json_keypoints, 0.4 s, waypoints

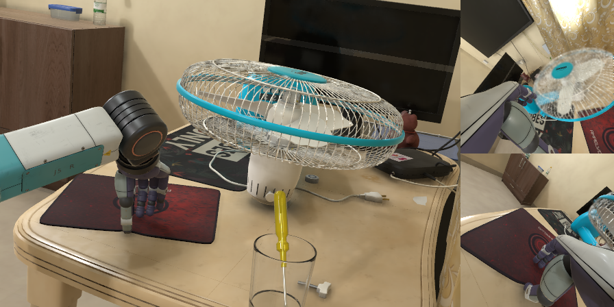R 502 -258 17, 3 5 -100, 42 91 6, 40, tips 15 17 122, 21 73 123, 4 71 123, -12 74 120, -28 75 108. L 603 -63 382, 0 0 -100, -100 0 0, 93, tips 15 10 122, 21 -103 119, 4 -105 123, -13 -106 119, -28 -102 98. Camera 267 -1095 402, 41 86 -29, 91 -40 12
{"right": {"points": [498.1, -265.0, 136.8, 489.7, -285.5, 15.2, 514.8, -231.4, 19.0], "thumb": [14.7, 17.5, 122.2], "index": [20.8, 73.0, 123.0], "middle": [4.1, 71.3, 123.0], "ring": [-12.3, 73.9, 119.6], "little": [-28.0, 74.5, 107.7]}, "left": {"points": [603.4, -63.1, 502.1, 546.9, -63.1, 382.1, 660.0, -63.0, 382.1], "thumb": [15.0, 9.7, 122.0], "index": [21.3, -103.4, 119.1], "middle": [4.0, -104.9, 122.9], "ring": [-12.6, -105.6, 119.4], "little": [-28.4, -101.5, 98.4]}}

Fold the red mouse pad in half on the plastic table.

{"right": {"points": [498.0, -265.4, 130.4, 495.9, -270.9, 9.0, 512.0, -236.5, 13.2], "thumb": [14.7, 31.9, 122.5], "index": [20.7, 64.7, 123.0], "middle": [4.1, 63.2, 123.0], "ring": [-12.3, 64.0, 119.6], "little": [-27.9, 65.3, 107.7]}, "left": {"points": [604.4, -63.3, 501.6, 547.7, -63.3, 381.7, 660.8, -63.2, 381.6]}}
